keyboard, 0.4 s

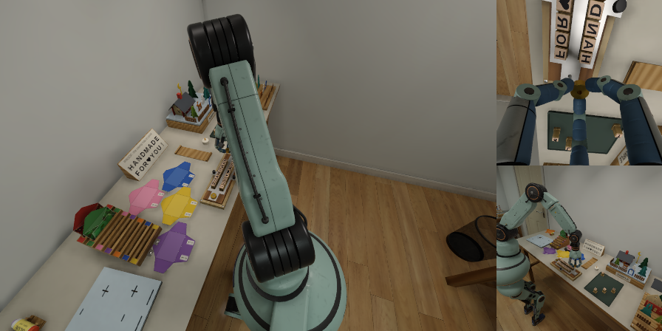R -95 632 617, -1 100 1, -80 -1 60, 18, tips 0 -16 146, 15 9 145, -15 9 146. Base. Head -73 51. Camera 728, 0 77 64, 100 0 0

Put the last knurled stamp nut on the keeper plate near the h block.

> d14 f17 w7 x15
